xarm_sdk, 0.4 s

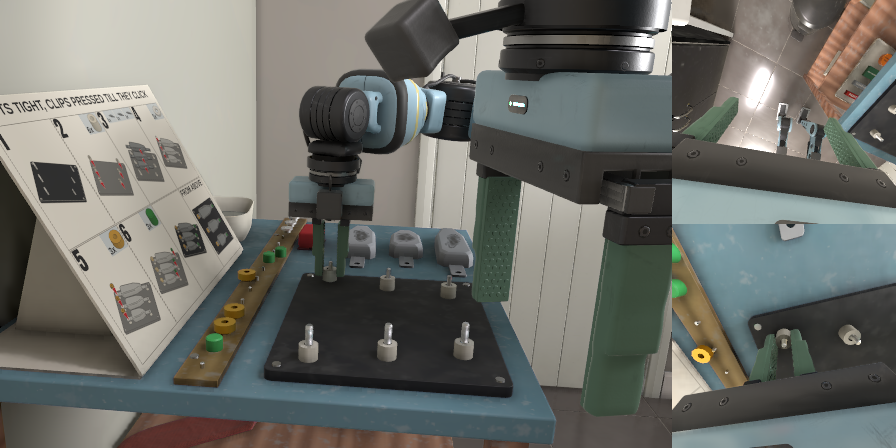R 518 -314 35, 0 0 -100, -97 24 0, 18. L 492 207 182, 0 0 -100, 0 -100 0, 110. Base. Camera 640 464 303, -16 -95 -25, -99 15 3
right.set_servo_cartesian([517.7, -313.9, 34.6, 180.0, 0.0, -103.9])
right.set_gripper_position(142)
left.set_servo_cartesian([492.4, 207.0, 182.2, 180.0, 0.0, 0.1])
left.set_gripper_position(850)
base.move(0.0, 0.0, 0.0)

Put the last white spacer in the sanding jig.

right.set_servo_cartesian([517.6, -313.9, 31.6, 180.0, 0.0, -103.9])
right.set_gripper_position(249)
left.set_servo_cartesian([492.5, 206.9, 182.1, 180.0, 0.0, 0.1])
